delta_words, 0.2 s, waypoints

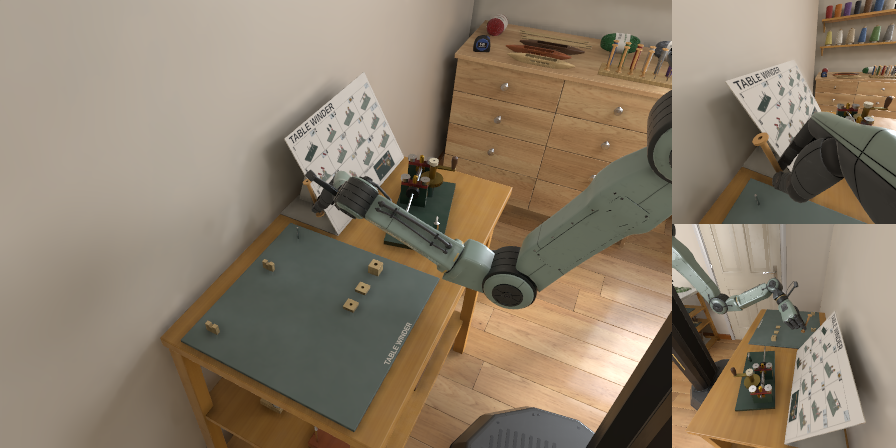R -58 837 1019, -55 78 28, 43 -3 90, 0, tips 19 42 148, 22 65 151, 8 54 76, -13 51 68. Base. Camera 976, -1 66 75, 100 2 0

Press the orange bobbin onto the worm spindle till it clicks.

R right 18 up 3 near 3 tipnear 3 ccw 9 tipright 7t502511497i502488496m500499500r500499500 B500500500
